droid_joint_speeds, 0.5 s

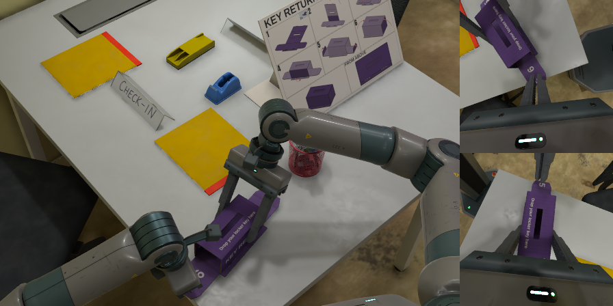R joints 67 46 -62 106 -81 87 -55, 549 -161 41, -16 44 -88, 93 37 2, 72. L joints 70 21 -69 125 -108 98 2, 483 -17 50, 13 -25 -96, -99 6 -15, 6. Torso joints 544. Camera -63 219 1142, 55 -33 -77, -50 -86 1

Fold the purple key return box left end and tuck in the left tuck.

[-0.05, 0.16, 0.03, 0.15, 0.01, -0.05, 0.08, 0.49, 0.37, -0.20, -0.38, -0.17, 0.28, 0.01, -0.35, 1.00, -0.002]
